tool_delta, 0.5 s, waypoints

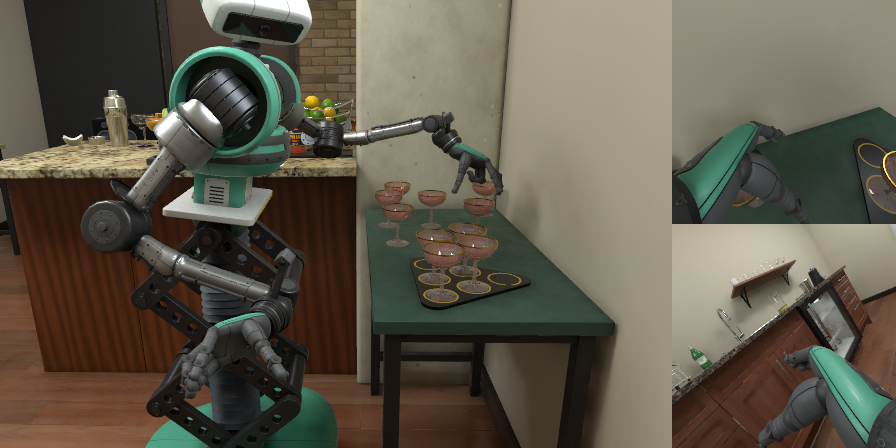R -137 388 600, 29 20 -94, -93 -17 -32, 96, tips 15 -12 123, 21 106 124, 4 106 125, -13 107 122, -28 104 102. L 374 302 1329, -1 88 -47, -100 -1 1, 96, tips 15 12 123, 24 -105 124, 6 -107 126, -10 -40 66, -21 -39 60. Base. Camera 465, 0 28 96, 100 1 0

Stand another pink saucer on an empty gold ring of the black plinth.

R500500500 L413469473504499493500t500500500i500501500m500500500r500500500l500500500 B500500500
